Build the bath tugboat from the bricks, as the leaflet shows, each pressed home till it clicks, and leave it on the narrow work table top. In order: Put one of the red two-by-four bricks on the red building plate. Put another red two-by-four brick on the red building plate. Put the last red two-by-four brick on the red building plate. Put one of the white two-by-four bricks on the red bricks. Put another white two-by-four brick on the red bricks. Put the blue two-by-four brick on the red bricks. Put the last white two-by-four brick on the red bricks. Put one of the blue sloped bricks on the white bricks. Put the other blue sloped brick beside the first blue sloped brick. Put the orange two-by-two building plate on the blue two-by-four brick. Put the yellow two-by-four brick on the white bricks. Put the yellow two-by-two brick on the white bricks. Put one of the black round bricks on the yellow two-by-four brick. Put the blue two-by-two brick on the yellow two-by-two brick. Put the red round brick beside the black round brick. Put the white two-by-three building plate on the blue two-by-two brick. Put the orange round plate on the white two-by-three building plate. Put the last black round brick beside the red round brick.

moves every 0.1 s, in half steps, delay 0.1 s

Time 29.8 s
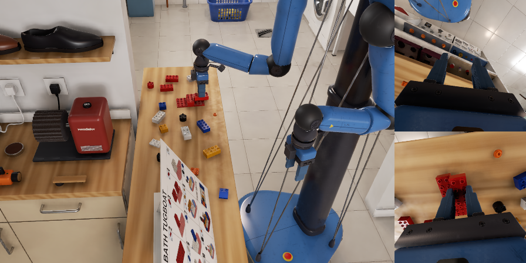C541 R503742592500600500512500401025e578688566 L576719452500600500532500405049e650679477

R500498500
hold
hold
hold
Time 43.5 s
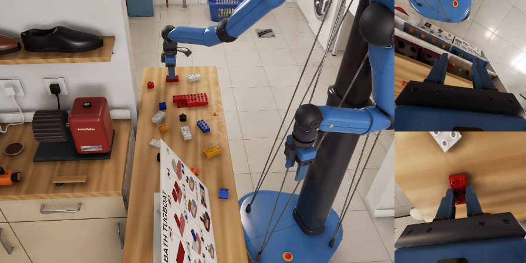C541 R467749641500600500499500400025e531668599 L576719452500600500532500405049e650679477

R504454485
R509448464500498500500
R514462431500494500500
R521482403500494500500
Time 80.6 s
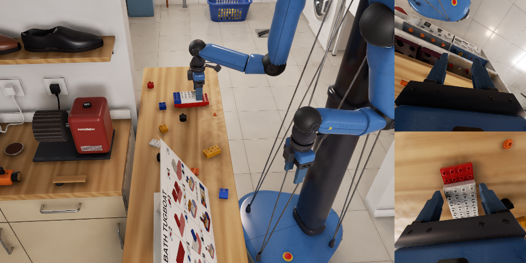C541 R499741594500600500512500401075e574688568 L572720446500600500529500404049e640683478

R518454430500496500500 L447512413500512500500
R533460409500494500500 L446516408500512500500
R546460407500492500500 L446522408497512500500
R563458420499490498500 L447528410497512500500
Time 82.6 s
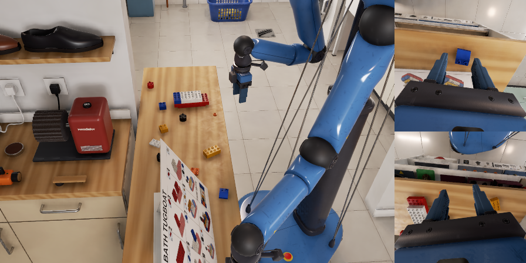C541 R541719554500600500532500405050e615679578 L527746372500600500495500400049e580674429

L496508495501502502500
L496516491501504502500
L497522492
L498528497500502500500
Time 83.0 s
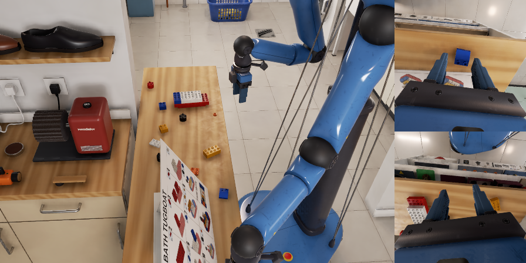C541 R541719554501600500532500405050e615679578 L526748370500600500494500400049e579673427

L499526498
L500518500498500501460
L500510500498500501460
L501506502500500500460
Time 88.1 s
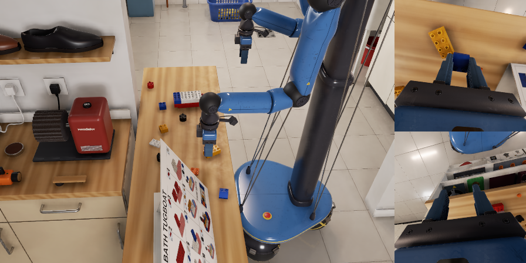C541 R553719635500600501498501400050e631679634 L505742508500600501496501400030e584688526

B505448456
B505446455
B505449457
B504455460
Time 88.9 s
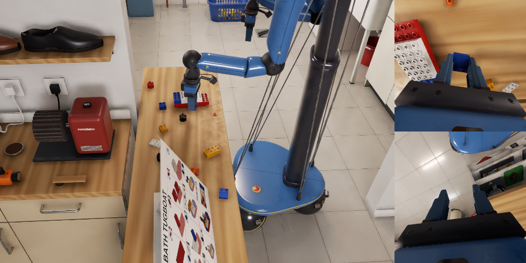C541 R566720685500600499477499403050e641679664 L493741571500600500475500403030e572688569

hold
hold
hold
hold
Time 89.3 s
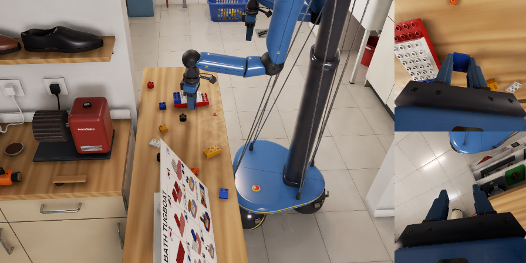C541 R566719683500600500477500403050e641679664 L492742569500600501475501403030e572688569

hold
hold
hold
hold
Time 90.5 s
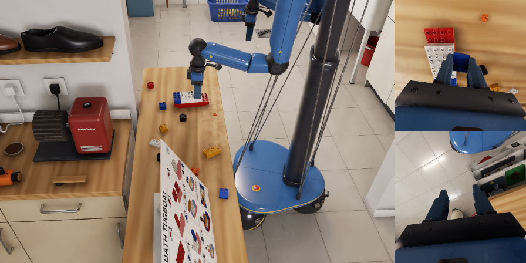C541 R566719684500600500477500403050e641679665 L501737588499600500498499400030e578688569

L537508575502472499500
L522516551502482499500
L509524523502492499500
L502516506
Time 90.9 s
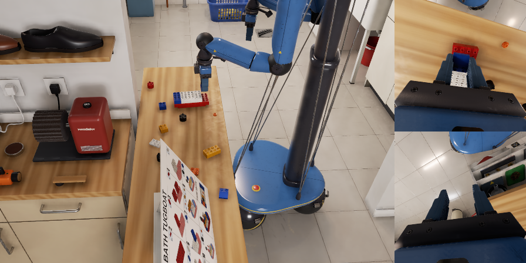C541 R566719684500600500477500403050e641679665 L507740599500600500512500401030e580688569

hold
hold
L503506500
L504512502
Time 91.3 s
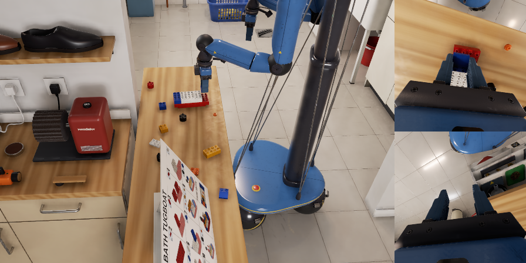C541 R566719684500600500477500403050e641679665 L507741599500600500512500401030e580688569

L503516500
L500518500
L497518500
L496514498
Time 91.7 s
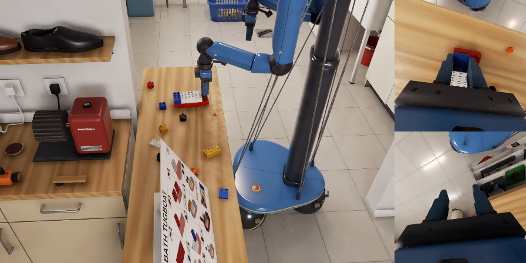C541 R566719684500600500477500403050e641679665 L507745600500600500512500401030e580688569

L497508500
L498506501
L500508500
L502514499
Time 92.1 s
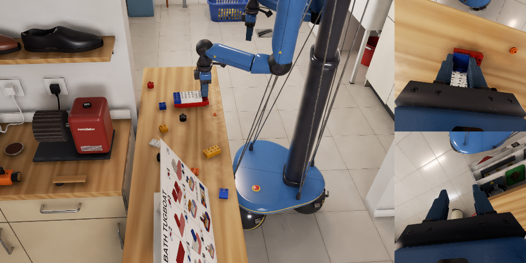C541 R566719684500600500477500403050e641679665 L506747600500600500512500401030e580688569

L502522499
L502530499
L500518500
L500500500
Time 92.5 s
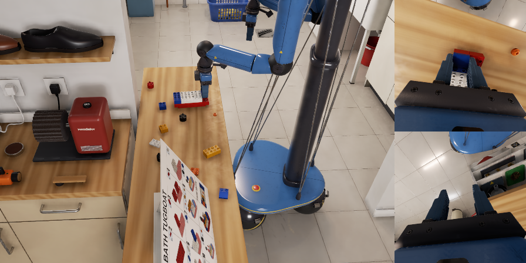C541 R566720684500600500477500403050e641679664 L507748600499600500512500401030e580688569

L500498500
hold
hold
hold
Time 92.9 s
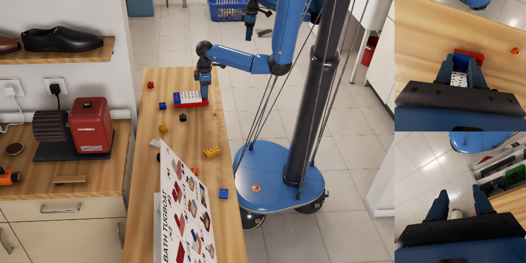C541 R566719684500600500477500403050e641679665 L506748600500600500512500401030e580688569

L502498499
hold
hold
L500500500500500500513
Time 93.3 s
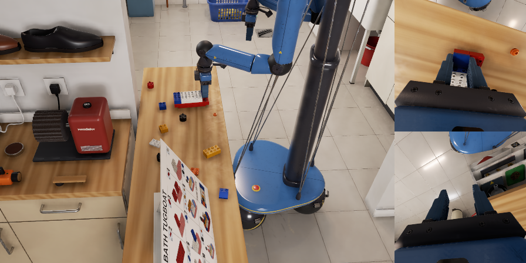C541 R566719684500600500477500403050e641679665 L507748599500600500512500401030e580688569

hold
hold
hold
hold
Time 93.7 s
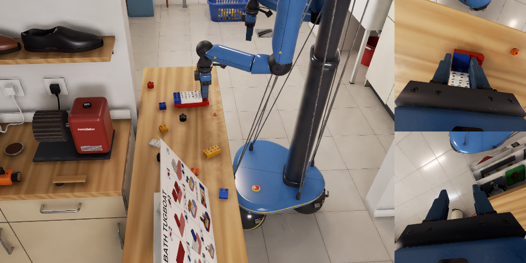C541 R566719684500600500477500403050e641679665 L507748599500600500512500401043e580688569

hold
L500496500
L500484500
L499468498
L500452493
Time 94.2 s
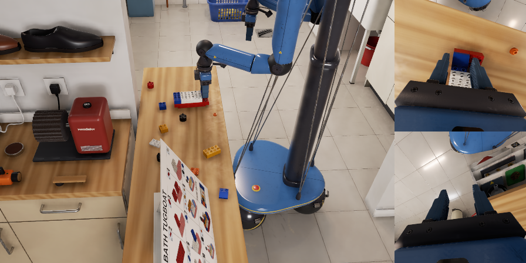C541 R566719684500600500477500403050e641679665 L507745599500600500512500401043e580688569

L502446479500500500489
L505462442500502500500
L506480406500506500500
L507494391500508500500
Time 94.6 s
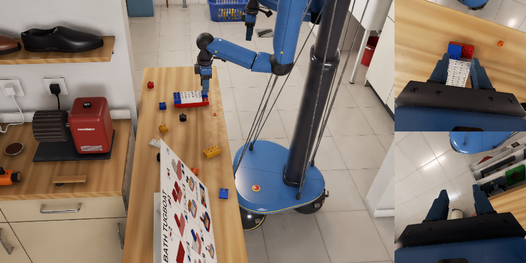C541 R566720684500600500477500403050e641679665 L507736590500600501511501401043e584688568

L509504387497506500500
L511508386497506500500
L512508387498508501500
L512510387498508501500
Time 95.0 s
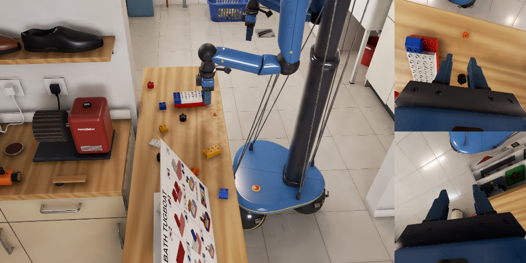C541 R566719684500600500477500403050e641679664 L509736566500600502505502400032e588687571

L513512389497506500500
L515512388497506500500
L514512386497508500500
L514512386497508500500
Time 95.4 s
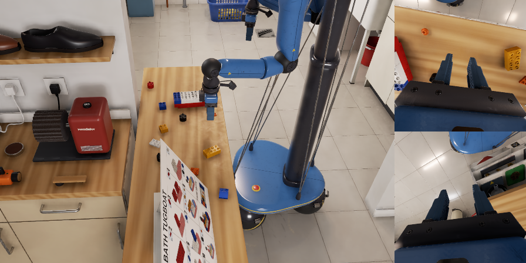C541 R566719684500600500477500403050e641679664 L512739541500600502500502400032e584688572

L515512388497506500500
L515512388497506500500
L514510386497508500500
L514510386497508500500
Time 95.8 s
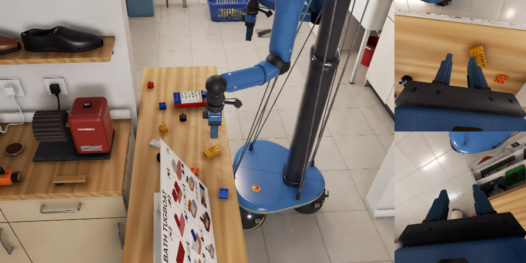C541 R566719684500600500477500403050e641679664 L515741517500600501495501400032e575688566

L514512386497506500500
L515512388497506500500
L515510388497506500500
L514508386500506500500
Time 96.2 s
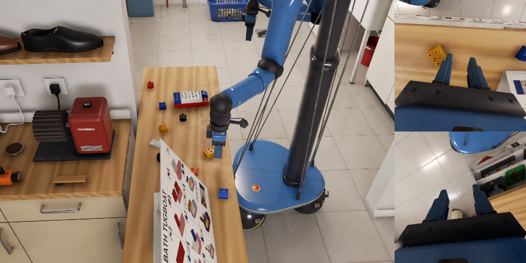C541 R566719684500600500477500403050e641679664 L518744492500600501489501401032e566686553

L512508387500506500500
L511506393497506500500
L512504405497504500500
L510504431
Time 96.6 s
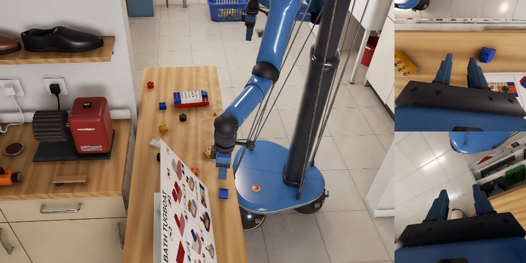C541 R566719684500600500477500403050e641679664 L521746469500600501485501401032e560679536

L503506460498502501500
L500504483
hold
L500498500499500498500
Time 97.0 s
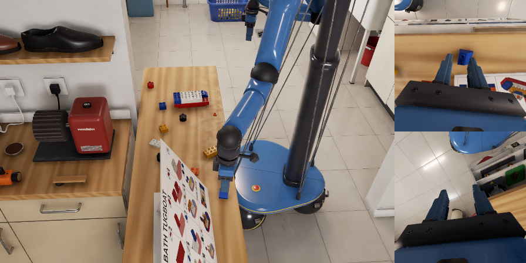C541 R566719684500600500477500403050e641679665 L522747461500600501484501401032e558677531

hold
hold
L495506496500498500500
L492512496
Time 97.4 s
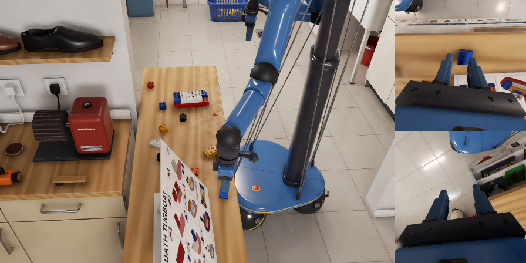C541 R566719684500600500477500403050e641679665 L522747461500600500484500401032e558677531

L495516496
L499518498500498500467
hold
L502502499
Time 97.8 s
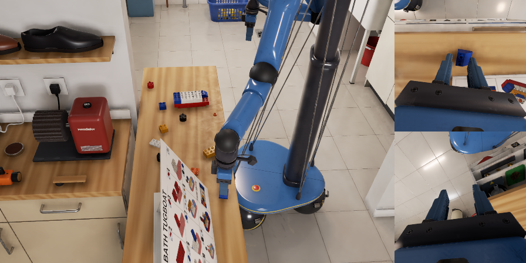C541 R566719684500600500477500403050e641679665 L521750460500600500486500401032e557676529

hold
hold
hold
hold
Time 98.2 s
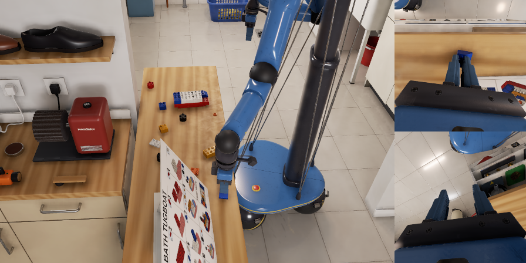C541 R566719684500600500477500403050e641679665 L521750460500600500486500401009e557676529

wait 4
L501500502
hold
hold
hold
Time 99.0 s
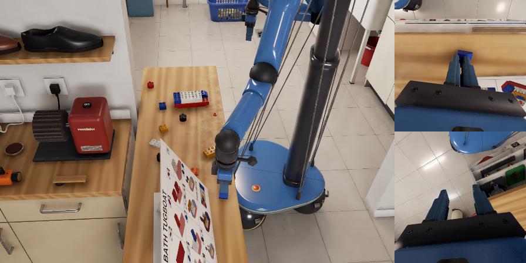C541 R566719684500600500477500403050e641679665 L521750460500600500486500401008e557676529

L500484500
L500468503
L499454516500494500500
L496448535500486500500
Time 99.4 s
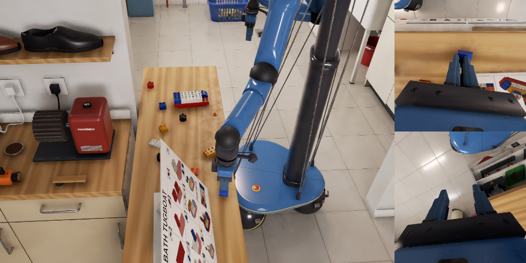C541 R566719684500600500477500403050e641679665 L521744462500600500488500401008e558677532

L493462562500476500500
L491482586500466500500
L488492595500462500500
L488494595501462502500
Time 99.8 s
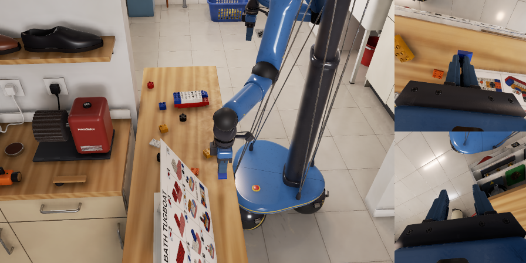C541 R566719684500600500477500403050e641679665 L519738478500600499511499401008e563683546

L489496597503462500500
L489496597502460499500
L489496594500460500500
L489494594501462502500
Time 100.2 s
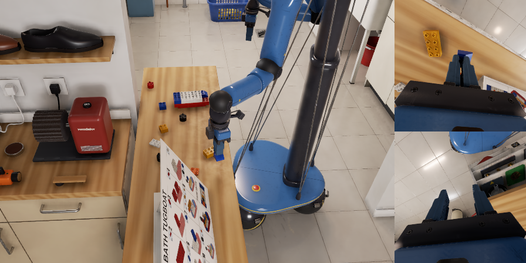C541 R566719684500600500477500403050e641679665 L517737499500600499540499408008e569687559

L488494595503462500500
L488494595503462500500
L488494595501462502500
L488496595500462500500
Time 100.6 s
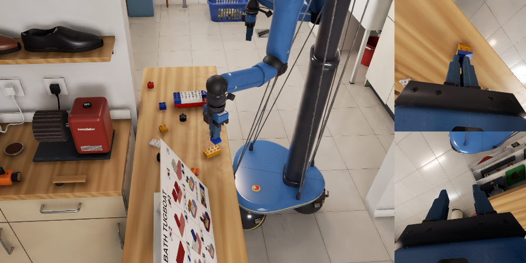C541 R566719684500600500477500403050e641679665 L514736520500600499564500423008e577688569

L489496594502462499500
L489494594503462500500
L488494595501462502500
L488494595501460502500
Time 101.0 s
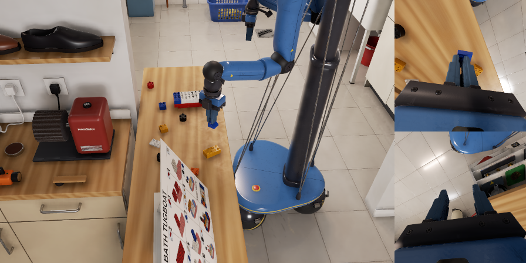C541 R566719684500600500477500403050e641679665 L512735541500600499584499445008e585688572

L488494595503460500500
L488496595503462500500
L488496595501462502500
L488496595501462502500
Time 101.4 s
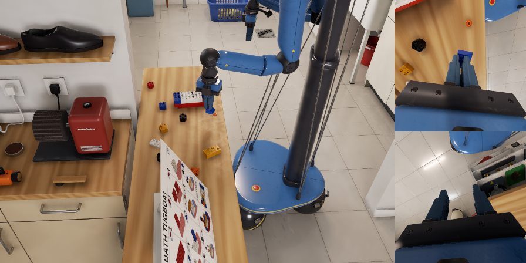C541 R566719684500600500477500403050e641679665 L510733562500600499596500472008e588687570

L488498595502462499500
L488500595502462499500
L487502591503464500500
L488508583503468500500
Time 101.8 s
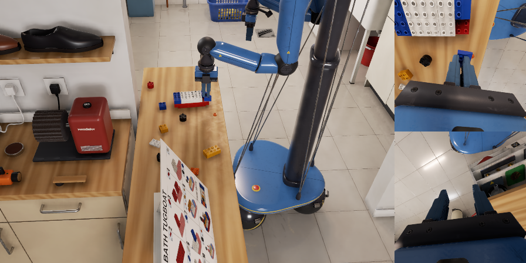C541 R566719684500600500477500403050e641679665 L507733583500600499600500501008e585688568

L491518556503478500500
L494522529501488502500
L498514511
L500504503
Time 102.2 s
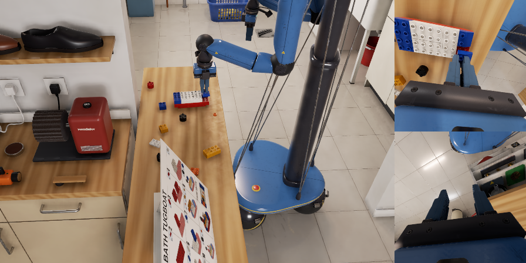C541 R566719684500600500477500403050e641679665 L506737591500600500599500512008e582688568

hold
hold
L499512498
L499524498
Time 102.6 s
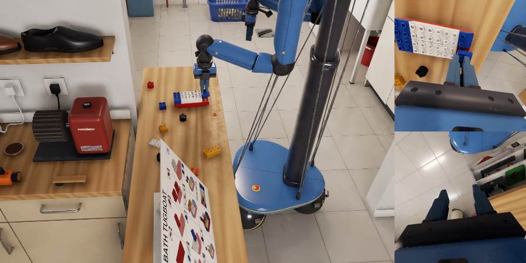C541 R566719684500600500477500403050e641679665 L506738591500600500599500512008e582688568

L498526501
L497520502
L497512502
L498506501
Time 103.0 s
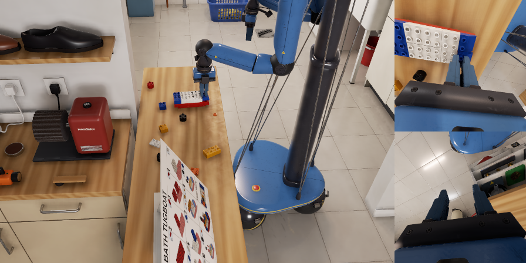C541 R566719684500600500477500403050e641679665 L506742591500600500599500512008e582688568

L500504500
L500504500
hold
L500502500500500500510
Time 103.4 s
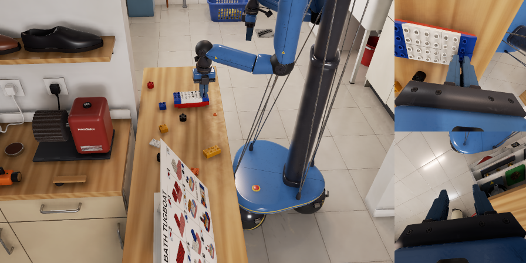C541 R566719684500600500477500403050e641679665 L506743591500600500599500512008e582688568

L500502500500500500508
hold
hold
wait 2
L500498500
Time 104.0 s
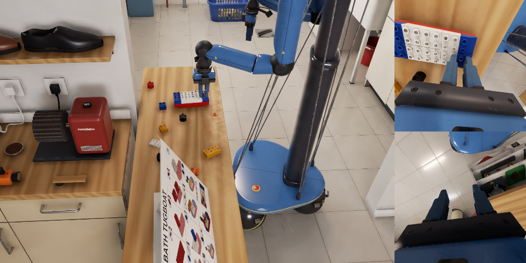C541 R566719684500600500477500403050e641679665 L506743591500600500599500512016e582688568

L500488500
L500480500500500500490
hold
L500498500
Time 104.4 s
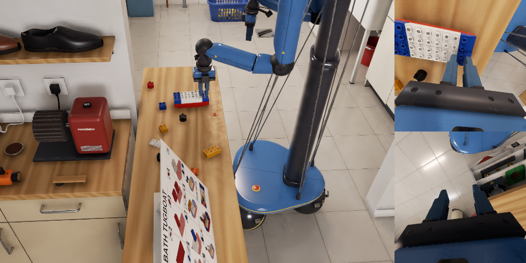C541 R566719684500600500477500403050e641679665 L506741591500600500599500512016e582688568

L500504500
L500510500
L500522500
L500532500
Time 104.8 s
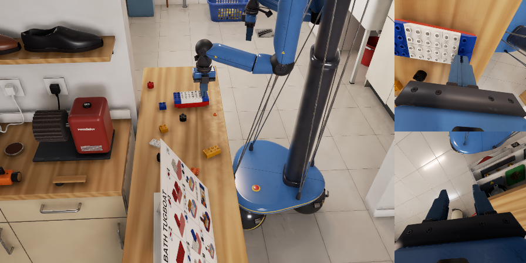C541 R566719684500600500477500403050e641679665 L505743591499600500599501512003e582688568

L502526499
L502524499
hold
hold
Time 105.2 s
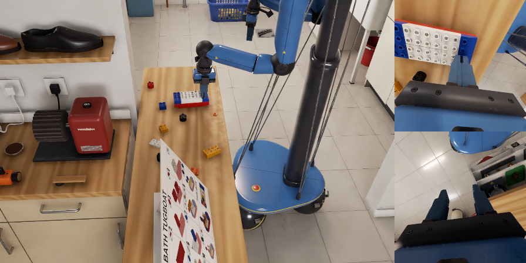C541 R567720684500600500477500403050e641679664 L505743591498600500599502512003e582688568

L502506499
L502490499500500497500
L500480493
L498476480500502500540
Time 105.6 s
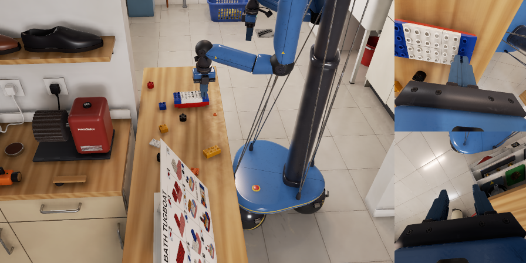C541 R566720684500600500477500403050e641679665 L505742591500600500599500511003e582688568

L498480452500504500500
L495488425500506500500
L492496404500506500500
L489502397499506498500
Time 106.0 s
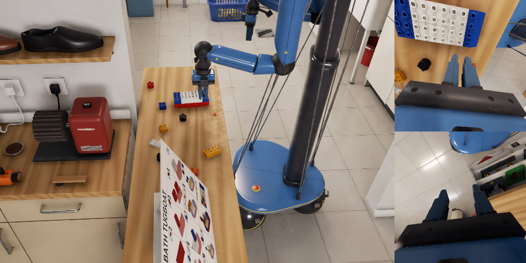C541 R566719684500600500477500403050e641679665 L504739576500600501600500508027e583688569

L488504395499508498500
L488504395498508501500
L491506395498508501500
L493506394497508500500
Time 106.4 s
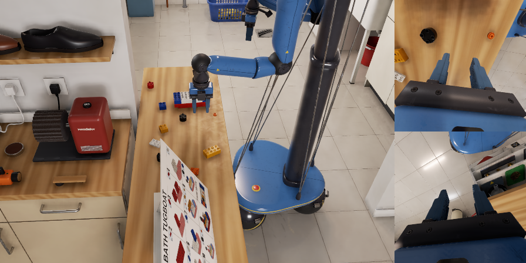C541 R566719684500600500477500403050e641679664 L501740552500600501600500502043e579688570

L490506394497508500500
L488508395498508501500
L488508395498508501500
L490506394497508500500
